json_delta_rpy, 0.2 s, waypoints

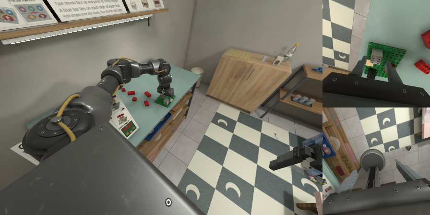R 350 -155 352, 0 0 -100, 0 -100 0, 110. L 618 440 60, 21 4 -98, -19 98 0, 53. Base. Head 40 47. Camera 112 74 637, 52 43 -74, 64 -77 1

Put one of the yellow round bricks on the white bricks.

{"right": {"position": {"x": 0.1, "y": 0.0, "z": 0.8}, "rotation": {"roll": 0.1, "pitch": 0.1, "yaw": 0.0}}, "left": {"position": {"x": -81.1, "y": 127.8, "z": 30.0}, "rotation": {"roll": 3.4, "pitch": 1.2, "yaw": -7.9}}, "base": {"forward": -0.1, "left": 0.0, "turn_left": 0.0}}
